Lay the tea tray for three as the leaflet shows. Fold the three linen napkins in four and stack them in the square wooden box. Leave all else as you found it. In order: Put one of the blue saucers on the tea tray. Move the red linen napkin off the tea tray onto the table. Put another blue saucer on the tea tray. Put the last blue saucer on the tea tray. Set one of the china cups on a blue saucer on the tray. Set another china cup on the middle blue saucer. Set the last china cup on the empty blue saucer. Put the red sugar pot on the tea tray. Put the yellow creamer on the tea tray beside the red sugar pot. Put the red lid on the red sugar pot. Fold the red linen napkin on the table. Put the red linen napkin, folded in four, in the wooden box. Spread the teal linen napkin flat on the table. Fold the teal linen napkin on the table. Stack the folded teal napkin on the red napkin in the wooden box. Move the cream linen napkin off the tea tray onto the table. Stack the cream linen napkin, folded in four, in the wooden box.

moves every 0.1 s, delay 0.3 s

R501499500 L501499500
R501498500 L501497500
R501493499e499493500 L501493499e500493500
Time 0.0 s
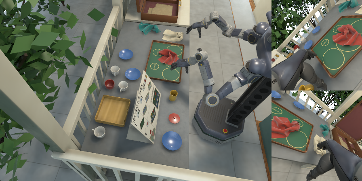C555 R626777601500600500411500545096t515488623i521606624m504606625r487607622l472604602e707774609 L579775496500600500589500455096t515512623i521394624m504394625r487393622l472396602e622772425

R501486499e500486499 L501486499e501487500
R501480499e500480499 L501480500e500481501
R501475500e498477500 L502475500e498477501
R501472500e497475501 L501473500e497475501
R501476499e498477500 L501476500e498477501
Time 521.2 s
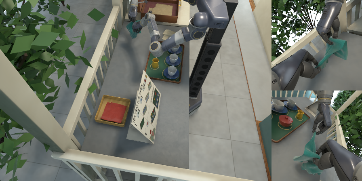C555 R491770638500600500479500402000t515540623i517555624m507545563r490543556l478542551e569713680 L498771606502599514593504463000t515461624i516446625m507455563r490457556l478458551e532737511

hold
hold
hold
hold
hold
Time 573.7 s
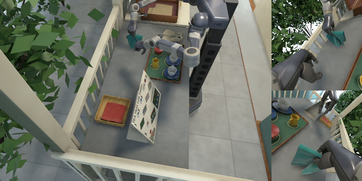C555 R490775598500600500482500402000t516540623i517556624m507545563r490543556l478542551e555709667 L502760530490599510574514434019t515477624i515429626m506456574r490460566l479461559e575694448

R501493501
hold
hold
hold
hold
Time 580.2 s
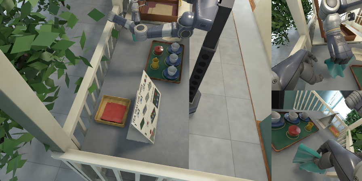C555 R499767615500600500513500401000t516540623i517556624m507545563r490543556l478542551e564708663 L472756610549587507514500401031t515485624i515421626m506456574r490460566l479461559e504710527

hold
hold
hold
L501499499
hold
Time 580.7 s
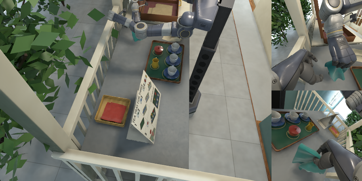C555 R499767615500600500513500401000t516540623i517556624m507545563r490543556l478542551e565708663 L472756612550587507514500401031t515485624i515421626m506456574r490460566l479461559e504710529

L502499499
hold
hold
hold
L504500502500501500500
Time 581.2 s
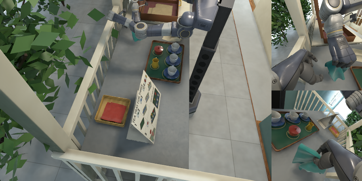C555 R499767615500600500513500401000t516540623i517556624m507545563r490543556l478542551e565708663 L472756611549587507514500401031t515485624i515421626m506456574r490460566l479461559e504710528

L506502505500502500500
L510504509500503500500
L512506511500503500500
L513508512500503501500
L513509510500503501500
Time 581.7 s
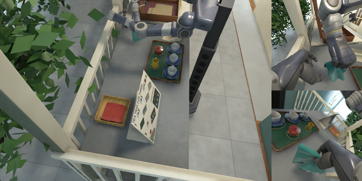C555 R499767615500600500513500401000t516540623i517556624m507545563r490543556l478542551e564708663 L475757614550587505510500401031t515485624i515421626m506456574r490460566l479461559e504710531

L513511507500502500500
L511512503e501503501
L510512501e501505498
L509512500e501507499
L509513500
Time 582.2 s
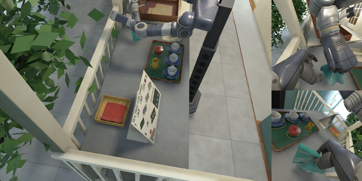C555 R499767615500600500513500401000t516540623i517556624m507545563r490543556l478542551e565708663 L480763618550587503507500400031t515485624i515421626m506456574r490460566l479461559e505713532

L509512500
L510512500
L509511500
L507508499
L505504499
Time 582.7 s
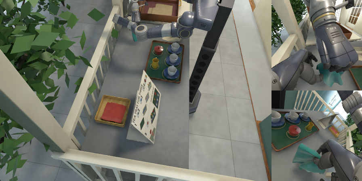C555 R499767615500600500513500401000t516540623i517556624m507545563r490543556l478542551e564708663 L484770618550587503507500400031t515485624i515421626m506456574r490460566l479461559e505717530

L502501500
hold
hold
hold
L502499499
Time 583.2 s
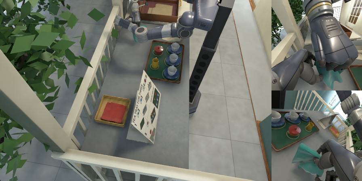C555 R499767615500600500513500401000t516540623i517556624m507545563r490543556l478542551e564708663 L486773618550587503507500400031t515485624i515421626m506456574r490460566l479461559e506719529

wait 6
Lt500499500i500501500
hold
Lt500496500i500503500
Lt500496500i500504500
L502499499t500498500i500503500
Lt500497500i500504500
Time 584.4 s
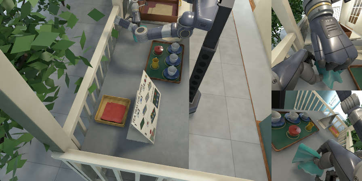C555 R499767615500600500513500401000t516540623i517556624m507545563r490543556l478542551e564708663 L486773618550587504507500400029t515484624i515422626m506456574r490460566l479461559e506719529

Lt500493499i500508499m500500498r500499498l500500498
Lt500490499i500510498m501500497r500500497
Lt501490499i501510498m501500497l501500497
L502500499t501492499i501507499m500500497r500500497
Lt500494499i500506499m500500497r500500497l501500498
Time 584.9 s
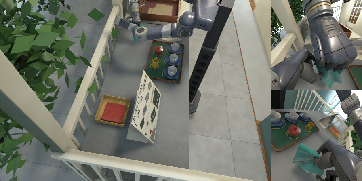C555 R499767615500600500513500401000t516540623i517556624m507545563r490543556l478542551e564708663 L486773618550587504507500400014t515474624i516433624m506456571r490460564l479461558e506719528

L502499499t500496499m500500497r500500497l500500498
Lt500497500i500503500m500500497r500500497l500500498
L502499499t500497500i500503500m500500497l500500498
Lt500496500i500504500m500500497r500499497l500499498
L503499499t500496499i500504499m500500497l500499498
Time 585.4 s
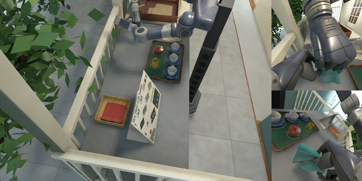C555 R499767615500600500513500401000t516540623i517556624m507545563r490543556l478542551e564708663 L486773618550587504507500400003t516467622i516440623m507456567r490460560l479461555e506719528

Lt500496499i501504499m500499498
Lt500496499i501504499r499499499l500499499
Lm500499499l500499499
Lr500499499
Lr500499499l500499499
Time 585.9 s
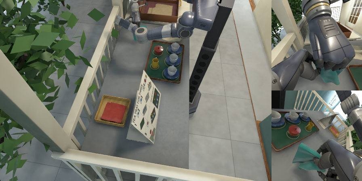C555 R499767615500600500513500401000t516540623i517556624m507545563r490543556l478542551e564708663 L487773618550587504507500400000t516461622i517445623m507456563r490459557l479459552e506719527

Li500502500
Lt500499500i500501500r500499499
Lt500500501m500500501r500499500
Lt500499500i500502500l501501501
Lt500496499i500503499
